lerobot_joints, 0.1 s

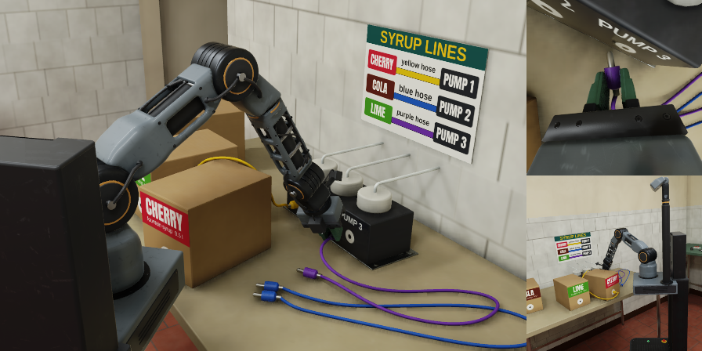R joints 39 52 97 82 0 70, 501 -359 78, 40 -32 -86, -24 -94 24, 20. Torso joints 579. Base. Camera -749 -469 751, 90 20 -39, 22 -98 0
{"j1.pos": 39.3, "j2.pos": 51.6, "j3.pos": 97.4, "j4.pos": 81.9, "j5.pos": 0.4, "j6.pos": 69.7, "grip.pos": 22, "t1.pos": 578.7, "forward.pos": 0.0, "left.pos": 0.0, "turn_left.pos": 0.0}

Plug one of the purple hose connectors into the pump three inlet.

{"j1.pos": 38.0, "j2.pos": 52.2, "j3.pos": 97.5, "j4.pos": 68.9, "j5.pos": -3.5, "j6.pos": 86.3, "grip.pos": 0, "t1.pos": 578.7, "forward.pos": 0.3, "left.pos": 0.0, "turn_left.pos": 0.0}
